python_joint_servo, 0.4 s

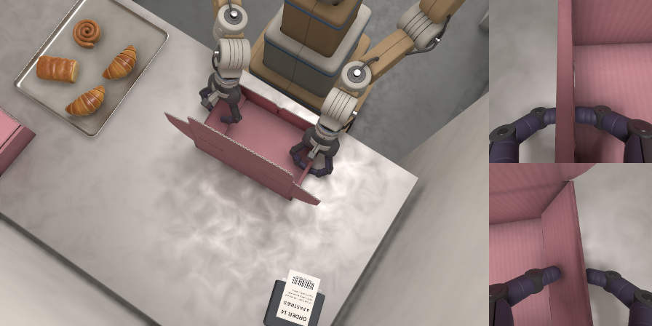R joints 28 -6 -42 69 3 -77 138, 469 -62 55, 37 0 -93, -14 -99 -6, 24, tips 0 -19 136, 0 21 134. L joints 8 -1 -21 80 22 -56 92, 464 206 9, 53 5 -85, 5 -100 -3, 4, tips 0 10 129, 0 -10 130. Torso joints 668. Base. Camera 780 220 1360, -18 -12 -98, -53 85 -1
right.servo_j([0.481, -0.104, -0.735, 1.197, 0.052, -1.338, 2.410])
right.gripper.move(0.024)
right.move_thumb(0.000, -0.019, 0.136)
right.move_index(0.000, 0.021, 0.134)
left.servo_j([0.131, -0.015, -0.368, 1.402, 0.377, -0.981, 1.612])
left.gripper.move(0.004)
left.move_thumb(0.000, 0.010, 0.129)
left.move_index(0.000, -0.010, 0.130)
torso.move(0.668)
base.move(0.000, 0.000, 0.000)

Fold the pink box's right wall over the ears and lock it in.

right.servo_j([0.472, -0.053, -0.824, 1.194, 0.040, -1.239, 2.371])
right.gripper.move(0.018)
right.move_thumb(0.000, -0.018, 0.132)
right.move_index(0.000, 0.017, 0.131)
left.servo_j([0.123, -0.017, -0.370, 1.386, 0.373, -0.946, 1.619])
left.gripper.move(0.000)
left.move_thumb(0.000, -0.004, 0.118)
left.move_index(0.000, 0.014, 0.111)
base.move(0.000, 0.000, 0.001)
